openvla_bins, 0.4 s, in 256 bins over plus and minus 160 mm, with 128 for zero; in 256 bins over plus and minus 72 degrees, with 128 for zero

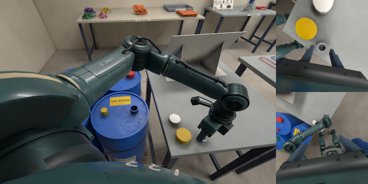R 212 -153 188, 0 72 69, 77 45 -46, 110. L 260 165 485, -1 72 69, 82 -39 41, 52. Base. Head 40 44. Camera 498, 0 -72 -69

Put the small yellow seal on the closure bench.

128 128 128 128 128 128 255 80 95 116 129 134 133 121 128 128 128 128 128
